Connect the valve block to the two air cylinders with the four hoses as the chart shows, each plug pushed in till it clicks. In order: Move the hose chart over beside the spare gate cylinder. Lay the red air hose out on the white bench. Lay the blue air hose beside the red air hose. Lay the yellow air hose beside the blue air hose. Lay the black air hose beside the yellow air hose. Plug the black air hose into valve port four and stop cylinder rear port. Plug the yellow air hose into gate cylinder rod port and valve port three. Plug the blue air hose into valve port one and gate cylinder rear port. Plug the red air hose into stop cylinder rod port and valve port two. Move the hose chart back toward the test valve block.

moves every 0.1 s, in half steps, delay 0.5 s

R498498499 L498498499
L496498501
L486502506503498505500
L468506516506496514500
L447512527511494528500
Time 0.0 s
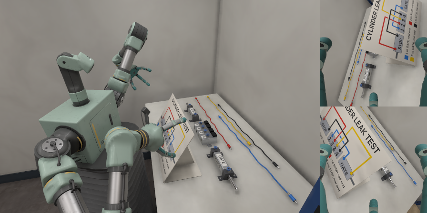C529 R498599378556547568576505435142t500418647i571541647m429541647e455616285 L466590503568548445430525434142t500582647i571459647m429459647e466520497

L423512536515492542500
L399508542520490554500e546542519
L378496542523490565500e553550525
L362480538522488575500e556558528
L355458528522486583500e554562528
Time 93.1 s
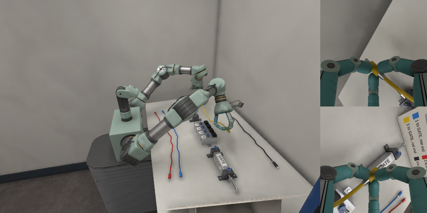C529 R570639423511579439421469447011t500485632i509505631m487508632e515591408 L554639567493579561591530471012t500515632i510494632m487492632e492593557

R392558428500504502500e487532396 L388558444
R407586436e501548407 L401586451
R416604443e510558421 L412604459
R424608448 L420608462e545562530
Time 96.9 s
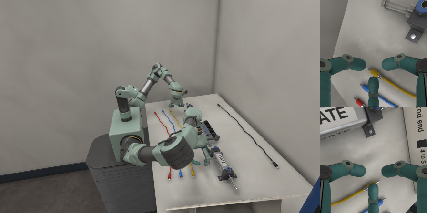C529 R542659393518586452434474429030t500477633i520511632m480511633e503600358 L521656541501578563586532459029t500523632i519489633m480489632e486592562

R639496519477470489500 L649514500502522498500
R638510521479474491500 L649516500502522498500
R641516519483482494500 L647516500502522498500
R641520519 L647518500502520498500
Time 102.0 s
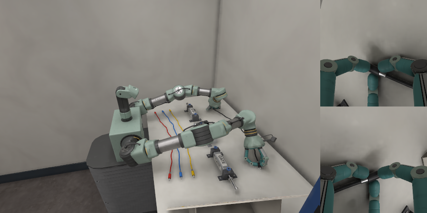C529 R608674396514579440423470443016t500483633i513508633m487509633e534624403 L587674545494579561591529472014t500516632i513493633m487491633e522626525

R496504500
R496498501 L494500499t500496498m505505496
R496490501m505496497 L494492499i497502499m506505496
R495478505t500503498m506495496 L495482495t500495498m507506495
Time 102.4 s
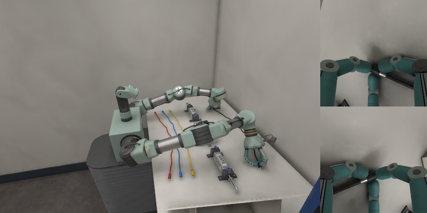C529 R607674396514579440423470443015t500482632i511506633m487508633e534624403 L587674545493579561591530472013t500516632i511494632m487492633e522626525

R493468509500500500500 L495470491
R492454517t500504498i498499500 L496456483t500497498i500500501m505505496
R491452521i499499500 L497450479
R494460517m505495496 L496460481i501500501
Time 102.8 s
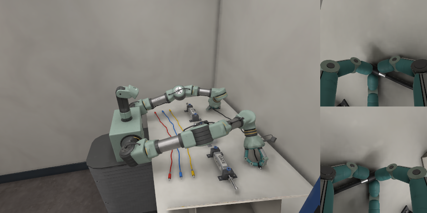C529 R607674396513579440423470443013t500483632i509505631m487509633e534624403 L587674545493579561591530472012t500516632i509495630m488491633e522626524

R495476511
hold
hold
hold
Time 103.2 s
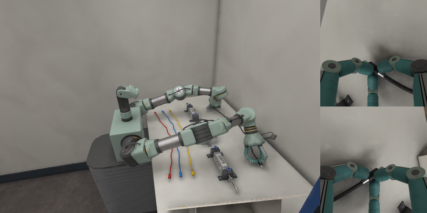C529 R607670397513579440424470443011t500484632i508505631m488508633e534622405 L587670544492579561591531472010t500515632i508495630m488491633e521625522

Ri499500501m505494496 Lt500496498m504506496
hold
L492500501e501510504
R494498499 L490500503e503508510
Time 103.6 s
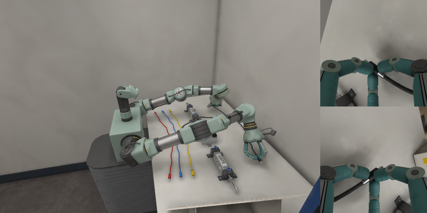C529 R607666399513579440424470443010t500484632i508504631m488508633e533621407 L587666541492579561591531472010t500516632i509495631m488492633e522625517

hold
Lt500496497i501499501m505506495
hold
Rt500504497i501501501m505494495
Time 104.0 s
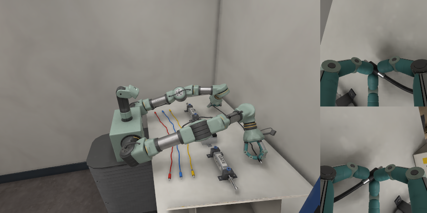C529 R607666399513579440424470443010t500484632i508505631m488508633e533620408 L587666541492579561591531472010t500516632i509495631m488492633e522625517

hold
hold
R480472502 L480472500
R464446502500502500500e486468482 L464446498
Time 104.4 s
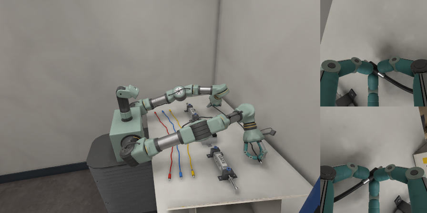C529 R607666399513579440424469443010t500484632i508504632m488508633e533620407 L587666542492579561591531472011t500516632i509495631m488492633e522625519

R441412503500504500500 L446410495
R425392505 L430388495
R417382506500506500500 L422380494
R409384503t500505497i499499500m506493494 L414384495
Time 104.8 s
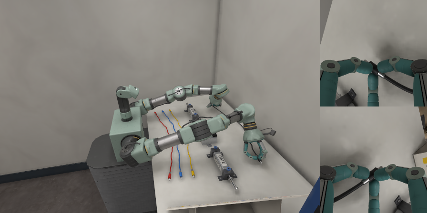C529 R607666399513579440424470443011t500484632i508505632m488508633e533620407 L587666542492579561591531472011t500516632i510495632m488492633e522625520

R395406501500506500500 L399410500
R381432497 L381438501
R366462493500506502500 L364466505e422432595
R356480490500506502500i498499499m507493494 L354482508t500495497i499501500m506507494e421448601
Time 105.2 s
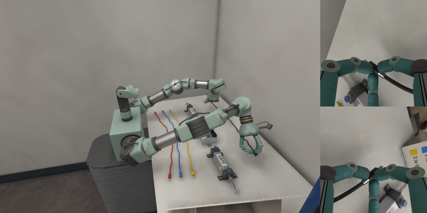C529 R597652399513579440423470444011t500484632i509505632m488508633e527608401 L578651541493579561591530471011t500516632i510495632m488492633e515609526

R352492488500506502500t500506496i497499498m507493493 L352492510i498502500m507507494
R350500488500506502500 L352498510t500494496i498502499
R354514488502506500500i498499499 L356514508
R362532489502506502500m507493494e465504427 L362532509e442494575
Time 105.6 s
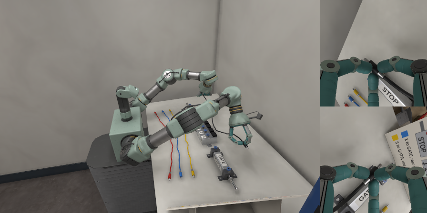C529 R583640399512579439421470446011t500484632i509505632m488507633e519597396 L564640541493579561591530471011t500516632i510494632m488492633e506598533

R389566488e496532431 L388568508
R419598490500504502500e525560441 L416600508
R443622491 L443622507
R459628493 L459628507i499500500e539574545
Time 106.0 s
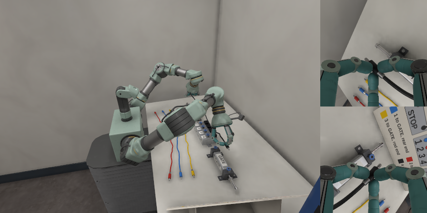C529 R561639398510578439420469448010t500484632i508505632m488507632e508589383 L542639542493579561591530471011t500516632i510495632m488492632e493589549

R467616492t500504497i500500501m505494495 L467616508t500495497i500500501m506507494
R473600491 L473600509t500496497m505506495
R481580490 L479580509
R489562489t500503498m504495496 L489560511t500497498m504505497
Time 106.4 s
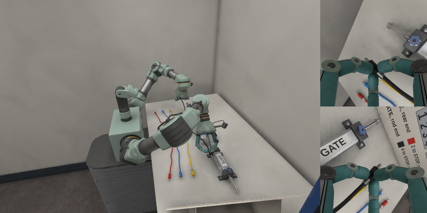C529 R544649396508579439419469450010t500484632i508505632m488507632e505591372 L525649543493579561591530471010t500516632i509495631m488492632e486591561

R495538491t500501500m502498499 L493538507t500499499m501502499
R499520496t500499500m499500500 Lt500501500m499500500
Rt500498500i502501500m498501500 Lt500502500i502499500m498499500
Rt500496500i503502500m497502500 Lt500503500i503498500m497498500
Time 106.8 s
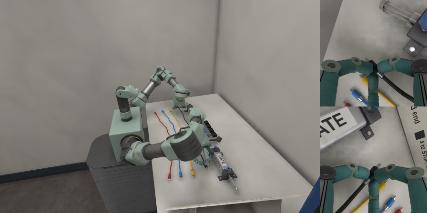C529 R539669394508578438419469450010t500484632i508505632m488507632e513606365 L520669545493579561591531472011t500516632i510495632m488492632e492604568

Rt500495500i505503500m496503500 Lt500504500i505497500m496497500
R498498500t500495500i511506500m494503500 Lt500506500i508495500m495497500
Ri508505500 Lt500506501m496498500
Rt500497501 Lt500505501i505497501m497499500
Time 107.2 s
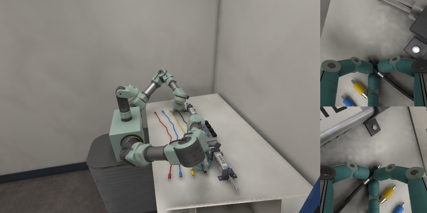C529 R538674393508579439419469450011t500483632i508505632m488508633e514609364 L519674545492579561591531472012t500516632i510495632m488492633e494607570

Lt500504501
Li501499501
Rt500499501 Lt500503502
Lt500503502
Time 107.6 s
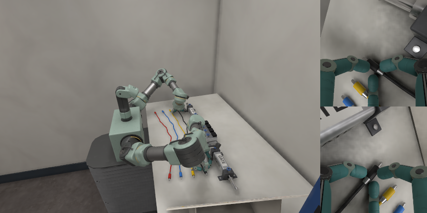C529 R538674393508579439419469450025t500478632i517510632m483511632e515610364 L519674545493579561591530472024t500521632i517491632m483489633e494607570

Rt500498502
Lt500503502
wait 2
R500472500 L500474502
R500442500 L500444502
R500412500t500501500 L500412500t500500501
R496396500 L498396500t500497499
R496400500t500502499 L496402498
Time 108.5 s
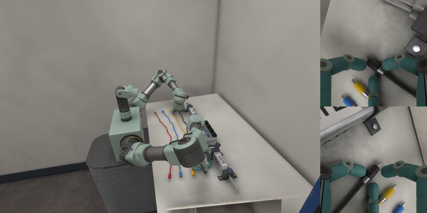C529 R538674393508579439419470450028t500477633i519511632m481511633e515610364 L519674545493579561591530472028t500523633i519489633m481489633e494607570

R496414500 L498416500
R498442500 L498444500
L500468500
hold
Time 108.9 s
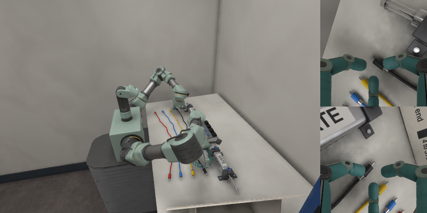C529 R538664393508579439419469450028t500477634i519511632m481511633e510602365 L520664546493579561591531471029t500524634i519489633m481489633e489600568

hold
hold
hold
hold
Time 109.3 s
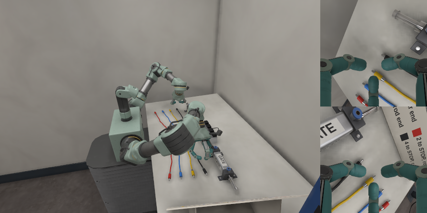C529 R538653393508579439419469450028t500478633i519511632m481511633e504595366 L519653545493579561591530472028t500523633i519489633m481489633e484593566

hold
R500498500 L502498500
L502498498
hold
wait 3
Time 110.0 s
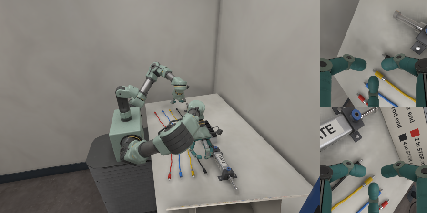C529 R538653393508579439419469450028t500478633i519511632m481511633e504595367 L520653545492579561591531472028t500523633i519489633m481489633e483592565

B496500500
B486500500
B472499500
B458499500
B447498500
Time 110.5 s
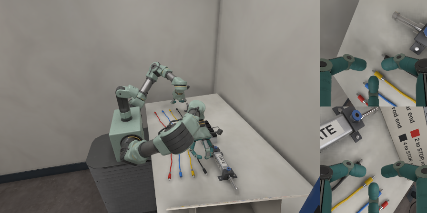C529 R538653393508579439419469450028t500478633i519511632m481511633e504595367 L520653545492579561591531472028t500523633i519489633m481489633e484592565

R494496499 B438498500
B433498501
B431499501
B432498501
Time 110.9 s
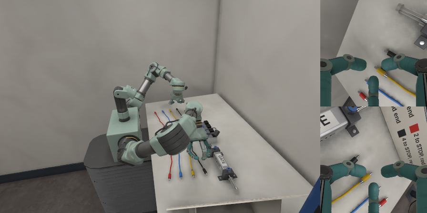C529 R532653392507579439419469450028t500478633i519511632m481511633e499594366 L514653544492579561591531472028t500523633i519489633m481489633e479592564

B436498500
B442498500
B452499500
B464499500
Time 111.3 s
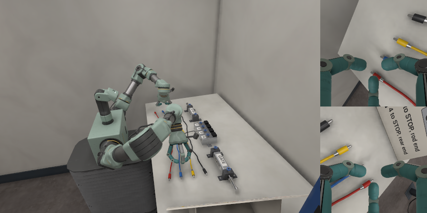C529 R507653389508579439419469450028t500478633i519511632m481511633e476594362 L488653540492579561591531472028t500523633i519489633m481489633e456592561

B478500500
hold
hold
hold
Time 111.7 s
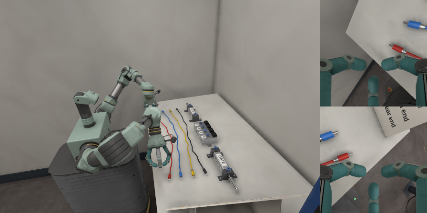C529 R483652385508579439419469450028t500478633i519511632m481511633e452595359 L464652537493579561591530472028t500523633i519489633m481489633e431592557

hold
hold
hold
hold
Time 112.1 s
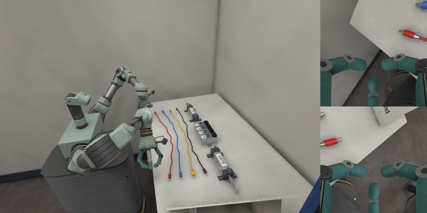C529 R475653384508579439419469450028t500478633i519511632m481511633e441595358 L456653536492579561591530472028t500523633i519489633m481489633e420593556

hold
hold
hold
hold
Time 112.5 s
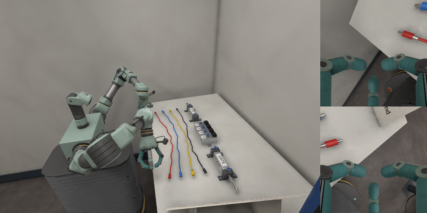C529 R475653384508579439419469450028t500478633i519511632m481511633e441595357 L456653536492579561591530472028t500523633i519489633m481489633e420592556

R498494500 L498494500
R498484500e504488502 L498486500e502490498
R498472500e504476502 L498472500e504476499
R498456500e504460502 L498456500e504460501
R498442500e502448502 L498442500e502448498
R498430500e498438504 L498430500e499438496
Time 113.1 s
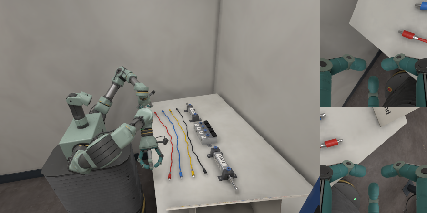C529 R475653384508579439419469450028t500478633i519511632m481511633e441595357 L457653536492579561591531472028t500523633i519489633m481489633e420592556

R498428500e498436504 L498428500e497434496
R498432500e499436504 L498432500e499436496
R498436500e503440504 L498438502e502440498
R498438500e504442502 L498438502e504442499
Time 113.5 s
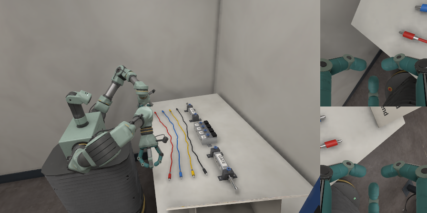C529 R475648384508579439419469450028t500478633i519511632m481511633e441589357 L457648536492579561591531472028t500523633i519489633m481489633e420587556

R498438502e504442502 L498438502e504442499
R498440502e506444503 L498440500e504444501
R498440500e504444502 L498440500e504444499
R498444500e506446503 L498442500e506446499
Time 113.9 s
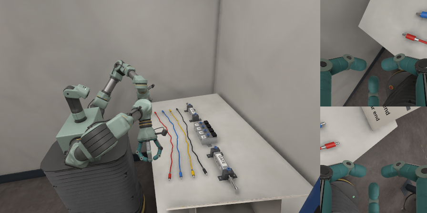C529 R475638384508579439419469450028t500478633i519511632m481511633e440579358 L457638536492579561591531472028t500523633i519489633m481489633e419577555

R498442500e504444502 L498442500e504446499
R496442499e504444502 L498442500e504446499
R496442499e504444502 L498442500e504446499
R498440500e504444502 L496440499e504444499
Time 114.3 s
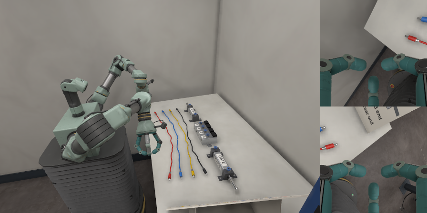C529 R476630384508579439419469450028t500478633i519511632m481511633e440572358 L457630536492579561591531472028t500523633i519489633m481489633e419570555

R498440500e504444502 L496440499e504444499
R498440500e504444502 L498442500e504444499
R498442500e506446503 L498442500e504444499
R498444500e506448501 L498446500e506446501
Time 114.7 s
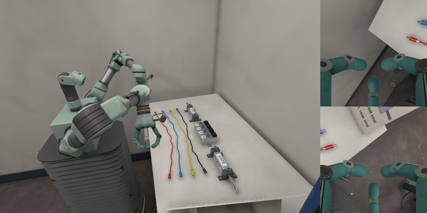C529 R476621384508579439419469450028t500478633i519511632m481511633e440564358 L457621536492579561591531472028t500523633i519489633m481489633e419561555

R498452500e510452499 L498452500e510452501
R498464502e510464501 L498464500e510464503
hold
hold
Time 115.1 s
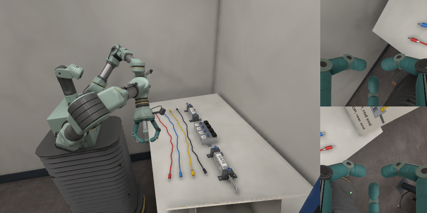C529 R476612384508579439419469450028t500478633i519511632m481511633e440555358 L457612536492579561591531472028t500523633i519489633m481489633e419552555

R498494500
hold
hold
R519512506 L518514500
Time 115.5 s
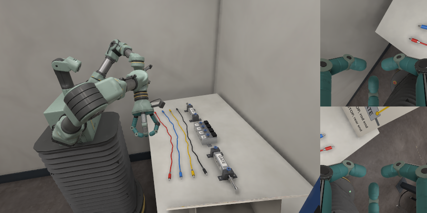C529 R476605384508579439419469450028t500478633i519511632m481511633e441547357 L457605536492579561591531472028t500523633i519489633m481489633e420544556

R544532516500498500500 L544534500
R573558527500496500500 L575558499500498500500
R594574534500494500500 L597574498
R606582538500494500500 L607582497
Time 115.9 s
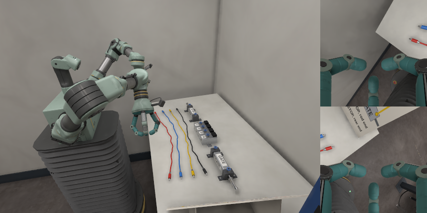C529 R476604384508579439419469450028t500478633i519511632m481511633e441546357 L457604536492579561591531472028t500523633i519489633m481489633e420544556

R610584538500492498500 L609586496
R608584538500492498500 L609586496500500498500
R608584538500492498500 L607588495500498498500
R608586538500492498500 L609588496
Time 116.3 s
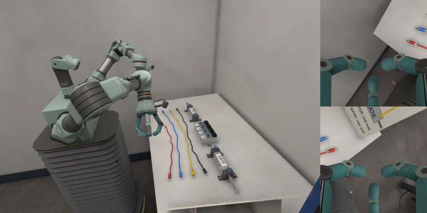C529 R481608386508579439419469450028t500478633i519511632m481511633e446548360 L462608536492579561591531472028t500523633i519489633m481489633e425546555

R610586538e564588571 L611588498
R612586538500492498500 L611588496
R610586538 L611588498502500498500
R608586536500492498500 L607588497
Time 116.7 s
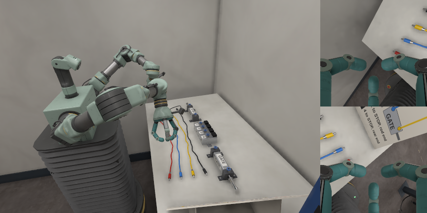C529 R498621392510579439421469447028t500478633i519511632m481511633e457558368 L479621535491579561591531473028t500523633i519489633m481489633e437556549

R601586533500492498500 L603586501
R582584520500492498500 L586584507500500498500
R558584507 L569582515
R533574494500494498500 L546572520500500498500
